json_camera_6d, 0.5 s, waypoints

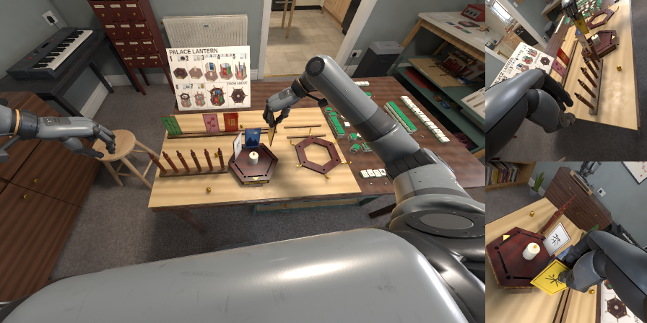R 119 -149 626, -6 50 86, -99 7 -11, 0, tips 16 39 123, 24 54 125, 6 54 124, -13 42 56. L -403 -30 470, 0 53 85, -73 58 -36, 11, tips 16 -33 124, 25 -61 125, 6 -60 124, -13 -40 66. Base. Head -8 58. Camera 646, 0 -54 -84
{"right": {"position": [0.119, -0.149, 0.626], "rotation": [0.110, 0.862, -0.496, -0.992, 0.066, -0.106], "gripper": 0.000, "thumb": [0.016, 0.039, 0.123], "index": [0.024, 0.054, 0.125], "middle": [0.006, 0.054, 0.124], "ring": [-0.013, 0.042, 0.056]}, "left": {"position": [-0.403, -0.030, 0.470], "rotation": [0.685, 0.618, -0.385, -0.728, 0.583, -0.361], "gripper": 0.011, "thumb": [0.016, -0.033, 0.124], "index": [0.025, -0.061, 0.125], "middle": [0.006, -0.060, 0.124], "ring": [-0.013, -0.040, 0.066]}, "base": [0.000, 0.000, 0.000], "head": [-0.145, 1.006]}

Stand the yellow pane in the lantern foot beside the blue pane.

{"right": {"position": [0.115, -0.111, 0.614], "rotation": [0.564, 0.725, -0.397, -0.823, 0.451, -0.345], "gripper": 0.000, "thumb": [0.022, 0.069, 0.108], "index": [0.023, 0.037, 0.117], "middle": [0.006, 0.039, 0.116], "ring": [-0.013, 0.043, 0.056]}, "left": {"position": [-0.403, -0.030, 0.470], "rotation": [0.685, 0.618, -0.385, -0.728, 0.583, -0.361], "gripper": 0.011, "thumb": [0.016, -0.033, 0.124], "index": [0.024, -0.061, 0.125], "middle": [0.006, -0.060, 0.124], "ring": [-0.013, -0.040, 0.066]}, "base": [0.000, 0.000, 0.000], "head": [-0.145, 1.006]}
